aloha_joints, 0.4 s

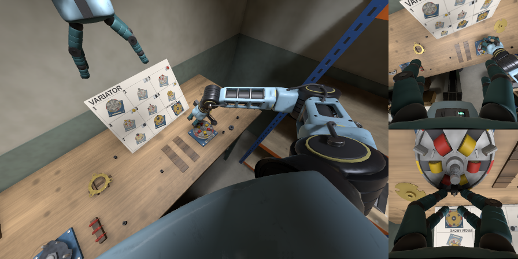R joints 57 63 -78 112 -123 62 126, 492 -236 77, 35 11 -93, -31 95 0, 22, tips 19 -17 130, 19 21 131, -19 16 130, -19 -16 130. L joints 137 1 -115 59 -39 98 -39, 472 -4 454, 0 0 -100, 0 -100 0, 112, tips 19 66 131, 19 -66 131, -19 -66 131, -19 66 131. Torso joints 782. Base. Camera 116 -34 619, 49 -25 -83, -45 -89 0
[2.387, 0.022, -2.005, 1.030, -0.689, 1.712, -0.686, 1.00, 0.019, 0.066, 0.131, 0.019, -0.066, 0.131, -0.019, -0.066, 0.131, -0.019, 0.066, 0.131, 1.003, 1.100, -1.354, 1.961, -2.139, 1.087, 2.194, 0.20, 0.019, -0.017, 0.130, 0.019, 0.021, 0.131, -0.019, 0.016, 0.130, -0.019, -0.016, 0.130, 0.782, 0.000, 0.000, 0.000]

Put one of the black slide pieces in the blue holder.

[2.387, 0.022, -2.005, 1.030, -0.688, 1.712, -0.686, 1.00, 0.019, 0.066, 0.131, 0.019, -0.066, 0.131, -0.019, -0.066, 0.131, -0.019, 0.066, 0.131, 1.024, 1.130, -1.335, 1.989, -2.099, 1.109, 2.168, 0.13, 0.018, -0.014, 0.129, 0.019, 0.012, 0.128, -0.019, 0.008, 0.128, -0.019, -0.008, 0.128, 0.781, 0.000, 0.000, 0.000]
